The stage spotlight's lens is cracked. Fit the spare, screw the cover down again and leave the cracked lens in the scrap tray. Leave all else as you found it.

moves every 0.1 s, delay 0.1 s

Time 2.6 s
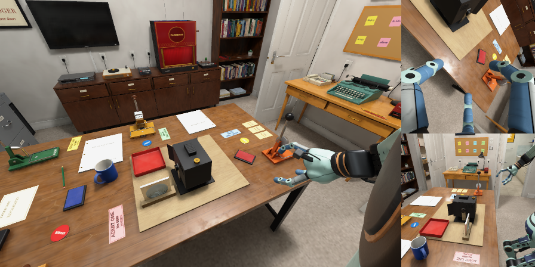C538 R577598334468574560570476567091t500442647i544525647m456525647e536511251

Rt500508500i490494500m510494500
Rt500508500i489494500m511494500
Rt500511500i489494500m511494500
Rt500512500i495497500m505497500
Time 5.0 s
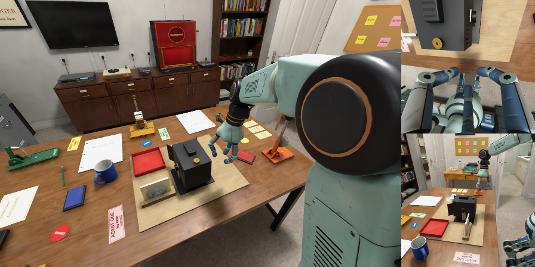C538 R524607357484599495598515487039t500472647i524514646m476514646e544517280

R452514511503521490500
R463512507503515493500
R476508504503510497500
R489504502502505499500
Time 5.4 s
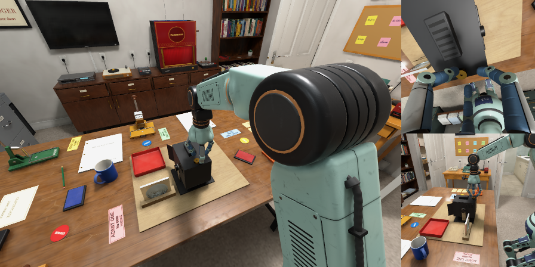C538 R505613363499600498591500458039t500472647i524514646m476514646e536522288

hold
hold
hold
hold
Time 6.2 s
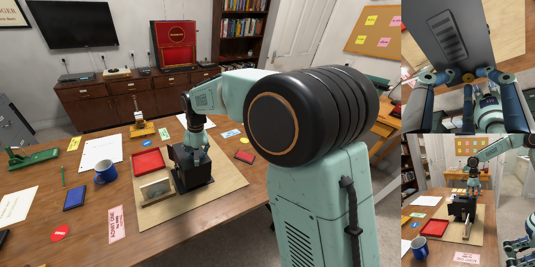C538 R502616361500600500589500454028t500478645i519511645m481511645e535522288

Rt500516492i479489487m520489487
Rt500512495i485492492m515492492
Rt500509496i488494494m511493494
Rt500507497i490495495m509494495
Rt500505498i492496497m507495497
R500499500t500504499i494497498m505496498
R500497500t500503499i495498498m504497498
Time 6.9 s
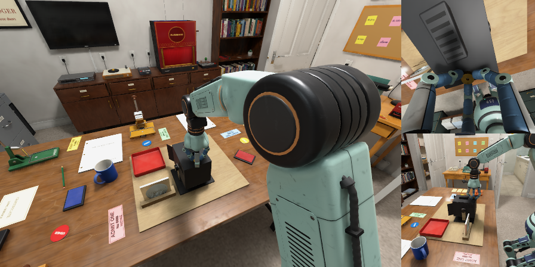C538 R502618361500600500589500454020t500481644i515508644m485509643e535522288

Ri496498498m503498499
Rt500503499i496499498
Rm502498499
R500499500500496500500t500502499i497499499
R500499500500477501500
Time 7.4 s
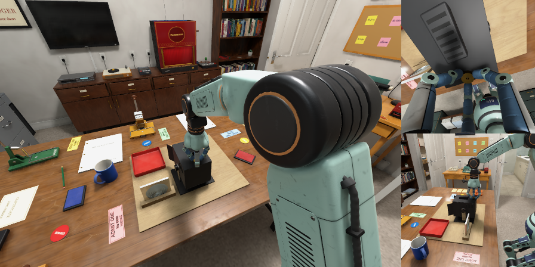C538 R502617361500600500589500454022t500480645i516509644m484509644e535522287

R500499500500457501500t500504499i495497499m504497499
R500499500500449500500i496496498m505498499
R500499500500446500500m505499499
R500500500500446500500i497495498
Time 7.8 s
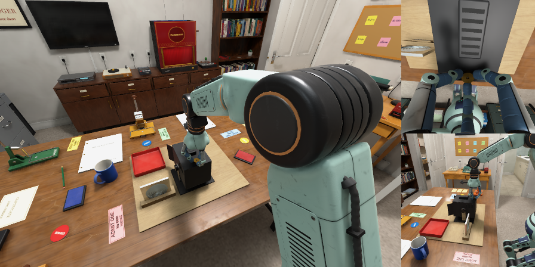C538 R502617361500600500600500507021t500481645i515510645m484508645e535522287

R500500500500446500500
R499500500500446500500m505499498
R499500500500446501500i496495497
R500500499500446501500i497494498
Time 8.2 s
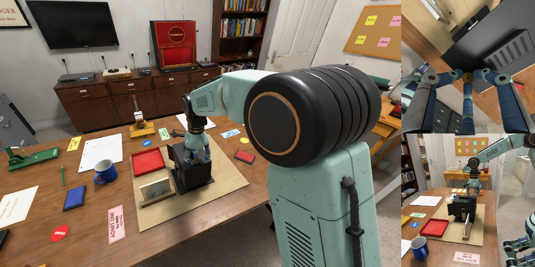C538 R502617361500600500563500578021t500481645i515510645m484508645e535522287

R500500499500447500500
R500499500500447500500m504499498
R500500500500446500500i496494497
R500500499500445500500
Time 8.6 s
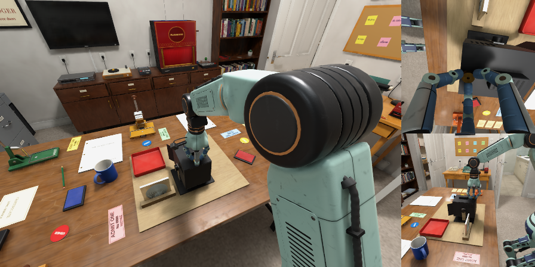C538 R502617361500600500486500599021t500481645i516510645m485509645e535522287

R500500499500445500500
R500500499500446500500
R500499499500446500500
R500499499500446500500
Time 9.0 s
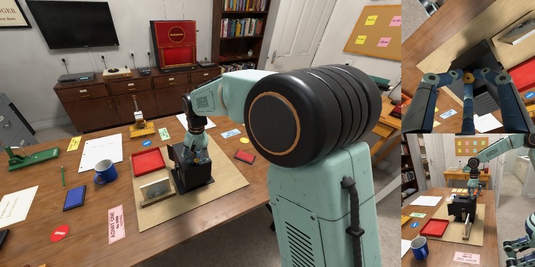C538 R502617361500600500417500556021t500481645i516510645m484509645e535522287

R500500499500446500500
R500500499500446501500m505499498
R501500499500446501500
R501499500500446500500
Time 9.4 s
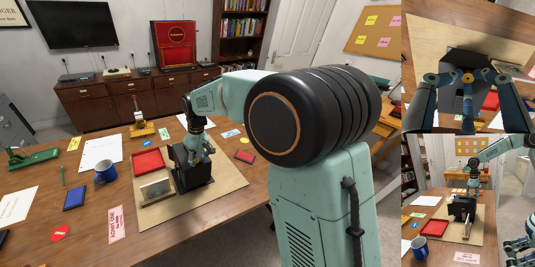C538 R502617361499600500402499478021t500481645i516509645m484509645e535522287

R501499500500446500500
R501500500500446500500
R501500500501450500500t500502499i497496498m504499498
R500499500501470500500t500501500i499499500m501500500
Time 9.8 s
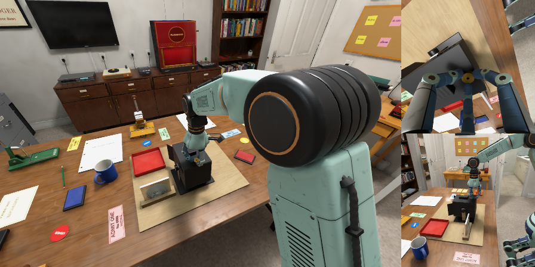C538 R502617361500600499450499413021t500481645i516509645m484509645e535522288

R500498500500494500500t500499500i501500500m499500500
R501497500500521500500
R501496500500543500500
R500497500500552500500
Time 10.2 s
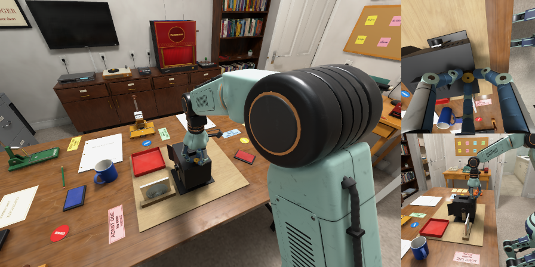C538 R502616361500600500461500408024t500480645i517510645m483510645e535522287

R500499500500554500500
R500500500499554500500t500499501i501501501m499501501
R500500500499554500500t500498501i502502501m498502501
R500500500500554500500t500498501
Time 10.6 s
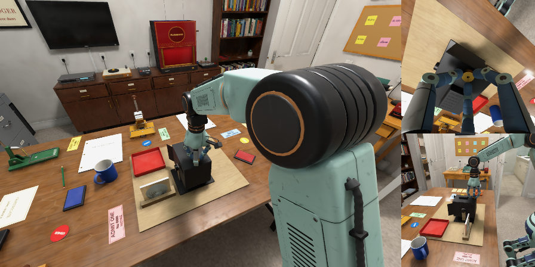C538 R502615361499600500407499464024t500480645i517509645m483509645e535522287

R500500500500554499500t500498501i502501501m498501501
R500500500499554500500i502501501
R500501500500554500500
R500500500500555500500
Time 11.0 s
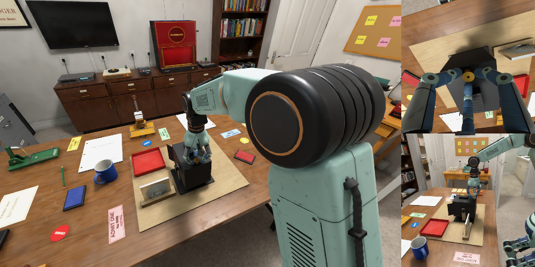C538 R502615361499600500410500544029t500478647i519511646m480511646e535522287

R499500500500554500500
R500500500500553500500
R500500500500553500500
R500500500499554500500
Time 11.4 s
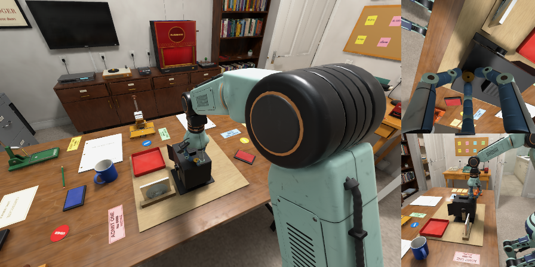C538 R502616361500600500471500596030t500477647i520511646m480511647e535522287

R500500500499554500500
R500500500500554500500
R500500500500554499500
R500500500500554499500
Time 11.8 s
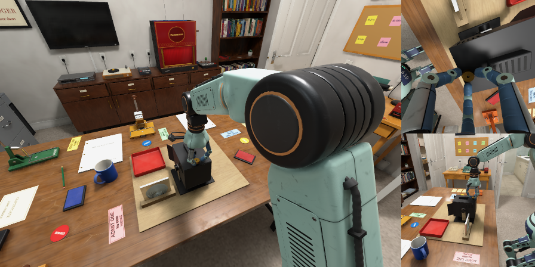C538 R502616361499600500551500586030t500477647i520511646m480511647e535522287

R500500500500554500500
R500500500500555500500
R500500500500555500500
R500500500500554500500
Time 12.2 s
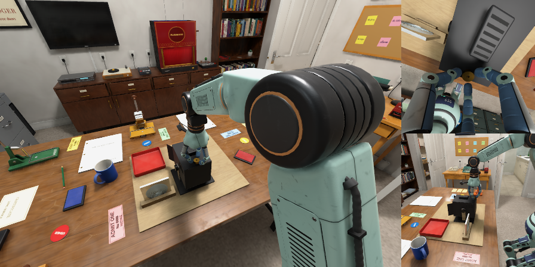C538 R502615361500600500598500521030t500477647i520511646m480511647e535522287

R500500500500550500500t500506500i496498500m504498500
R500503500500531500500
R500505500t500506500i496498500m504498500
Rt500501500i496497500m505498500
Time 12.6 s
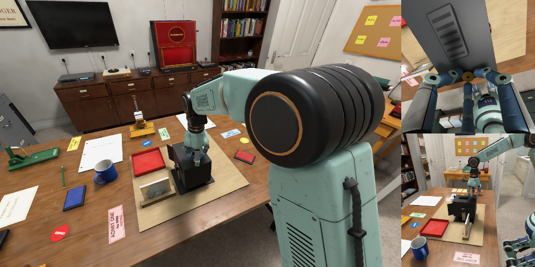C538 R502616361499600500589501455024t500481647i518510647m482510647e535522287

Rt500503499i498498499m503499499
Rt500507497i494496497m507496497
Rt500509496i492496495m508495495
R500501500500496500500i492496496
R500500500500477500500
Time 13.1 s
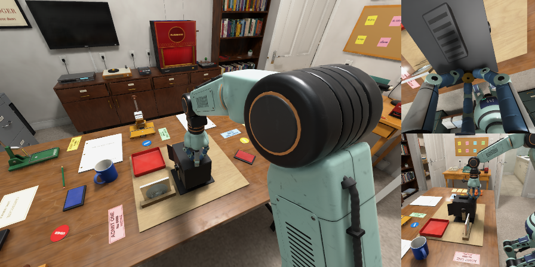C538 R502617361499600500589500454021t500482647i516509646m484509647e535522287

R501500499500457500500t500507497
R501500499500449500500
R500500500500447500500
R500500500500446500500
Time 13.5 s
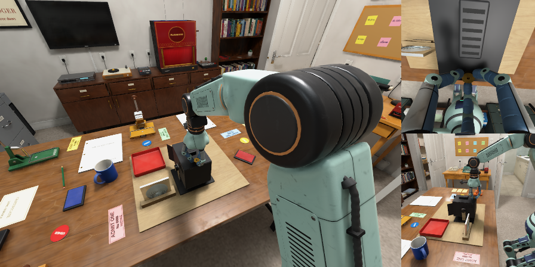C538 R502617361500600500600500507020t500482647i516509646m484509646e535522287

R501500500500446500500
R501500500500446500500
R500500500500446500500
R500500500500446501500
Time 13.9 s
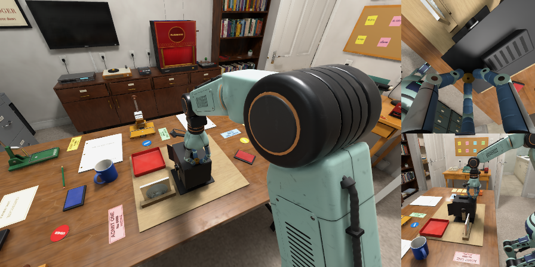C538 R502617361500600500563500578021t500482647i516509646m484509646e535522287

R500500500500446501500
R500500500500446500500
R500500500500446500500
R500500500500447500500i494494497
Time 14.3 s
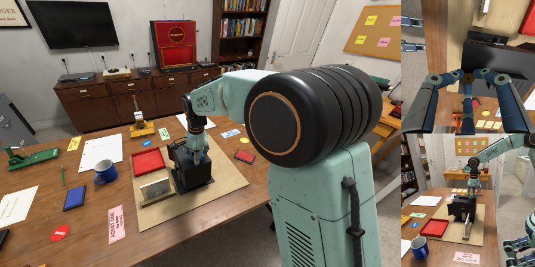C538 R502617361500600500485500599021t500482647i515510646m484509646e535522287

R500500500501446500500
R500500500500446501500
R500500500500446501500
R500500500500446500500
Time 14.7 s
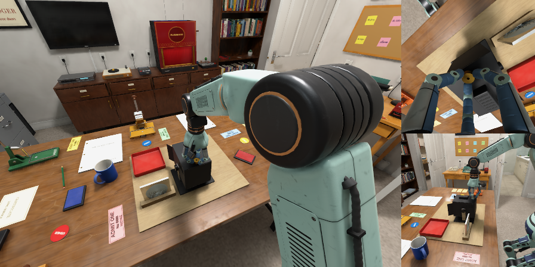C538 R502617361499600500418500557021t500482647i516509646m483509646e535522287

R500500500500446500500
R500500500500446500500
R500500500501445500500
R500500500501446500500
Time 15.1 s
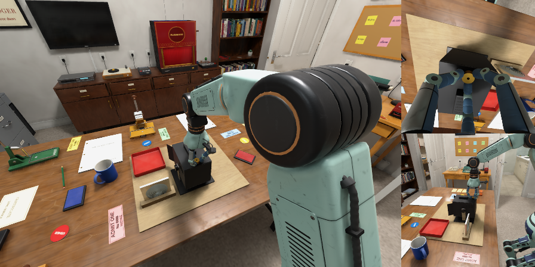C538 R502617361500600499402499478021t500482647i516509646m484509646e535522288

R500500500500446500500
R500500500500446500500m509497497
R500500499500450500500t500506498i495496498m507497498
R500499499500470500500t500502499i498499499m502499499
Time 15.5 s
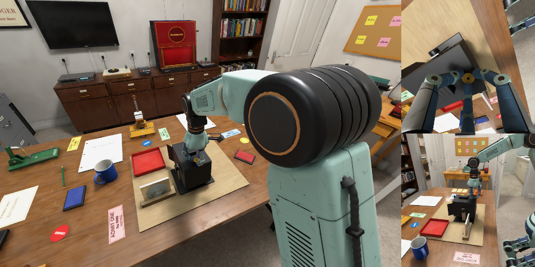C538 R502617361500600500450500413021t500482647i516509646m484509646e535522287

R500499500500494500500t500499500i501501500m499500500
R500498500500521500500t500497500i503502500m497502500
R500497500500543500500t500496500i503502500m497502500
R500497500500552500500
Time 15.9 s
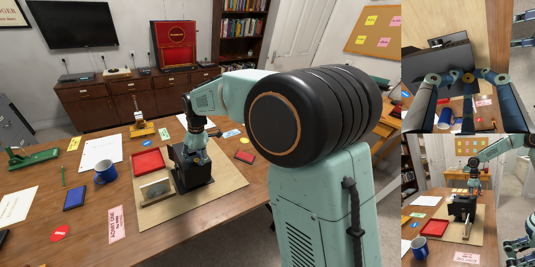C538 R502616361500600500461500408024t500480647i517510646m482510647e535522287

R500499500500554500500m499500500
R500500500500554500500i501500500m500501500
R500500500500554500500
R500500500499554500500
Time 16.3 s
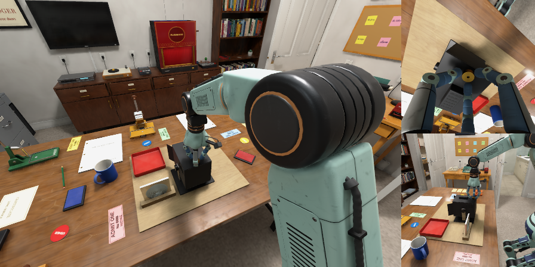C538 R502616361500600500407500464029t500477647i519512647m480511647e535522287

R500500500499554500500
R500500500500554500500
R500500500500554500500
R500500500500554500500
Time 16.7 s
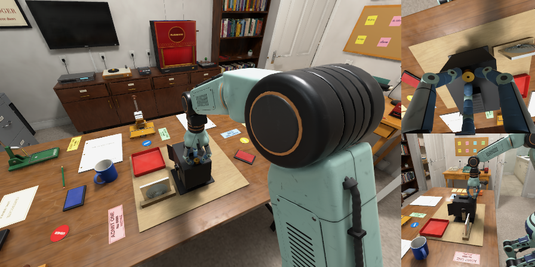C538 R502615361500600500410500545030t500477647i520511647m480512647e535522287

R500500500500554500500
R500500500500553500500
R500500500500554500500
R500500500499554500500
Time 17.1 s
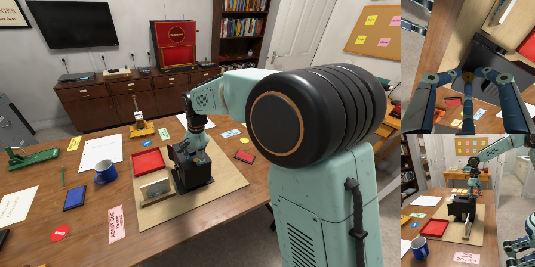C538 R502615361499600500472500596030t500477647i520511647m480512647e535522287

R500500500499554500500
R500500500500554500500
R500500500500553499500
R500500500500553499500
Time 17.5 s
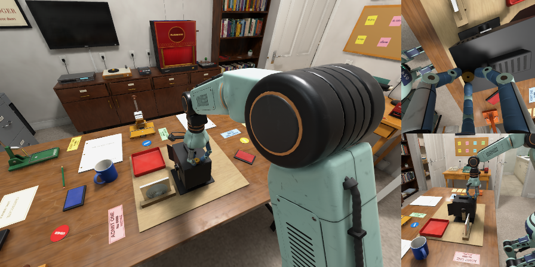C538 R502615361499600500551500586030t500477647i520511647m480512647e535522287

R500500500500554500500
R500500499500554500500
R500500500500554500500
R500500500500554500500
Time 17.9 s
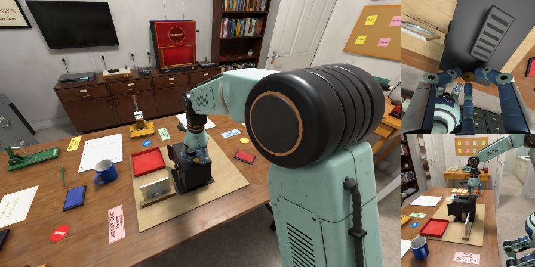C538 R502615361500600500598500521030t500477647i520511647m480512647e535522287

R500501500500551500500t500506499i496498500m504497500
R500502500500531500500
R500504500t500506500i496498500m505497500
Rt500499500i498499500m505497500
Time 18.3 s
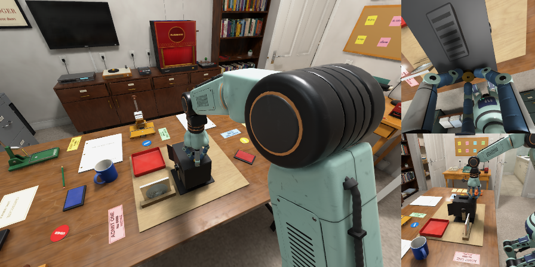C538 R502616361499600500589500455024t500481647i517510647m483510647e535522287

Rt500502499i497498499m503498499
Rt500506497i493496496m506496496
Rt500507497i493496496m507497496
R500501500500496500500i495497497m505498497
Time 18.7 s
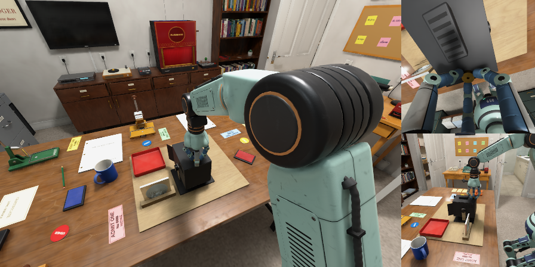C538 R502617361500600500589500454021t500481647i516509646m484508647e535522287

R500500500500477500500t500505498
R500500500500457500500i495496498
R501500500500449500500t500505498m506497498
R501500500500447500500t500506498i494495497m507497497
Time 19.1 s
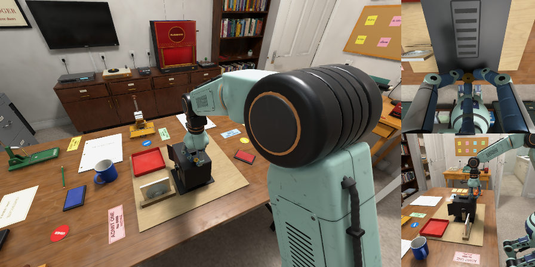C538 R502617361500600500600500497021t500482646i516510646m484509646e535522287

R500500500500446500500i493494497m508496497
R500500500500446500500t500507497
R500500500500446501500
R500500500500446501500
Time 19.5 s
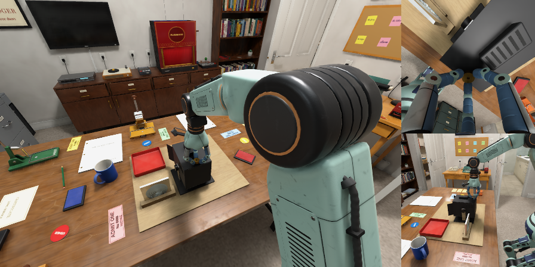C538 R502617361500600500571500571021t500482646i516510646m484508647e535522287

R500500500500445500500
R500500500500446500500
R500500500500446500500
R500500500500446500500
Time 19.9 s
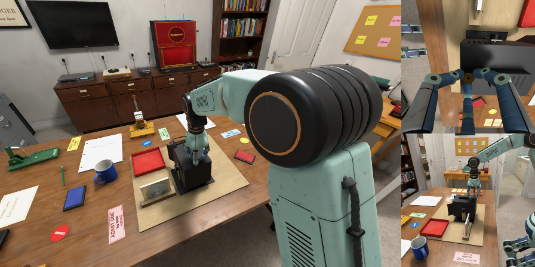C538 R502617361500600500496500600021t500482646i516510646m484509647e535522287

R500500500500446500500
R500500500500446501500
R500500500500446501500
R500500500500446500500
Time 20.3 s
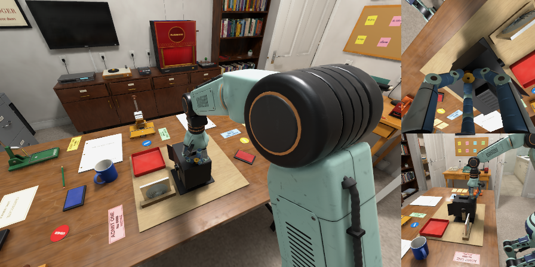C538 R502617361499600500424500565021t500482646i516510647m484509647e535522287

R500500499500446500500
R500500499500446500500
R500500500500446500500
R500500500500446500500
